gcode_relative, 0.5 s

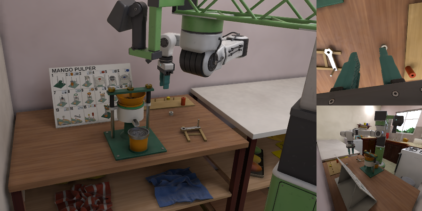R 663 -264 197, 0 1 -100, 86 -52 0, 37. Base. Camera -175 910 703, 55 -74 -40, -79 -61 4

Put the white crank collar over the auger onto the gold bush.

G91 G1 X0.9 Y-65.0 Z-77.5
